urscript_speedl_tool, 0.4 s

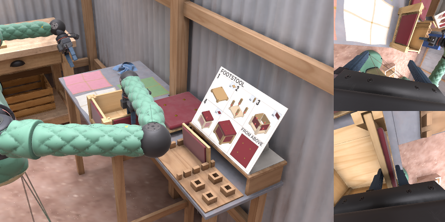R -162 976 1484, 0 100 0, 45 0 -89, 34. L -503 852 1862, 43 76 -49, 37 -64 -67, 110. Base. Camera 1103, 0 53 85, 100 -1 0

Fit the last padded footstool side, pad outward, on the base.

speedl(in_tool([0.002, 0.002, -0.101, 0.00, 0.00, 0.00]), a=5) # right
rq_move(177) # right
speedl(in_tool([0.000, 0.000, 0.000, 0.00, 0.00, 0.00]), a=5) # left
rq_move(0) # left
set_base([0.000, 0.000, 0.000])
